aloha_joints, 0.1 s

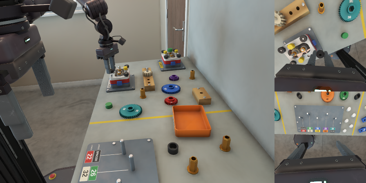R joints 14 137 -9 117 -74 44 113, 339 -436 314, 0 0 -100, 0 -100 0, 110. L joints 113 37 -118 112 -71 12 125, 439 150 127, 0 0 -100, -62 -79 0, 26. Torso joints 766. Base. Camera 483 -712 470, 8 87 -49, 99 -14 -9
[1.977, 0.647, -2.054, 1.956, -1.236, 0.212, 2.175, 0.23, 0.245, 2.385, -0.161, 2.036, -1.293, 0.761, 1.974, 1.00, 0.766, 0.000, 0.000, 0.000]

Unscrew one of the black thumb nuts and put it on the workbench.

[1.957, 0.482, -2.055, 1.884, -1.184, 0.234, 1.801, 0.16, 0.245, 2.386, -0.161, 2.036, -1.293, 0.763, 1.974, 1.00, 0.765, 0.000, 0.000, 0.000]
